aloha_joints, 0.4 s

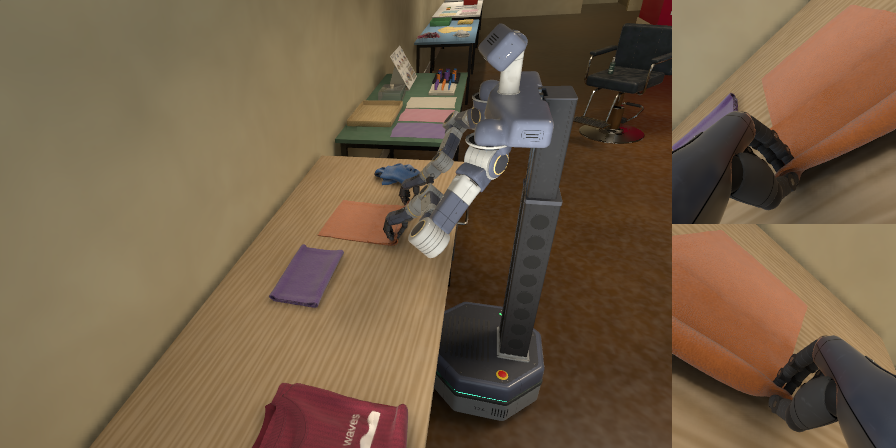R joints 58 61 -132 124 -2 -77 95, 373 -144 861, 10 0 -99, 99 -4 10, 5, tips 17 37 124, 21 57 125, 4 57 125, -12 51 121, -28 53 109. L joints 54 56 -126 121 -1 -77 88, 384 108 861, 10 -1 -99, -99 4 -10, 5, tips 16 -35 123, 21 -55 125, 4 -55 124, -13 -52 122, -28 -54 110. Torso joints 620. Base. Camera 114 1456 1801, 30 -79 -54, -95 -30 -9
[0.938, 0.984, -2.204, 2.105, -0.013, -1.342, 1.537, 0.05, 0.016, -0.035, 0.123, 0.021, -0.055, 0.125, 0.004, -0.055, 0.124, -0.013, -0.052, 0.122, -0.028, -0.054, 0.110, 1.020, 1.069, -2.299, 2.157, -0.034, -1.343, 1.653, 0.05, 0.017, 0.037, 0.124, 0.021, 0.057, 0.125, 0.004, 0.057, 0.125, -0.012, 0.051, 0.121, -0.028, 0.053, 0.109, 0.620, 0.000, 0.000, 0.000]

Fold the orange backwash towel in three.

[0.875, 1.043, -1.983, 2.126, 0.214, -1.400, 1.410, 0.00, 0.017, -0.052, 0.117, 0.021, -0.046, 0.121, 0.004, -0.051, 0.123, -0.013, -0.051, 0.122, -0.028, -0.053, 0.110, 0.976, 1.156, -2.093, 2.194, 0.204, -1.370, 1.547, 0.01, 0.017, 0.052, 0.118, 0.021, 0.045, 0.121, 0.004, 0.051, 0.123, -0.012, 0.051, 0.121, -0.028, 0.053, 0.109, 0.621, 0.000, 0.000, 0.000]
